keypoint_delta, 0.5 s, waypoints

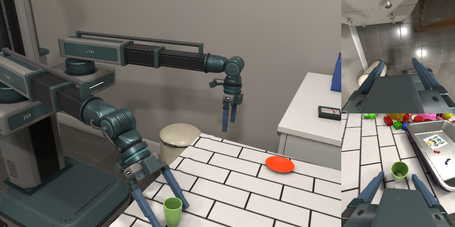R 1 511 526, 52 70 -49, -68 0 -73, 80. L 232 582 1088, 0 100 0, -50 0 -87, 80. Camera 1273, 0 44 90, 100 0 0

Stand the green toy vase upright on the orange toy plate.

R496500501467499462536499535 L500500500500501500500501500
